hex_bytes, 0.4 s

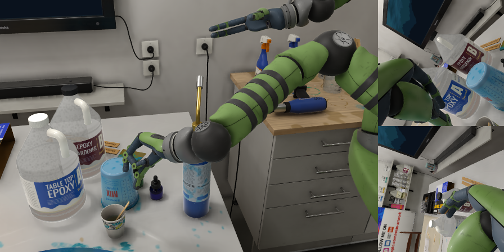R 110 218 885, -76 -1 -65, -59 43 68, 118, tips 15 -28 141, 23 110 144, 6 110 144. L -133 513 646, -56 83 0, 56 37 -74, 18, tips 17 -17 147, 15 -67 144, 6 -33 81. Camera 722, 0 50 86, 100 0 0

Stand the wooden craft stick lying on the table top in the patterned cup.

8008008008008008000008008008008008008008008008007DE8047D7800800800D68800800800800800800800800800
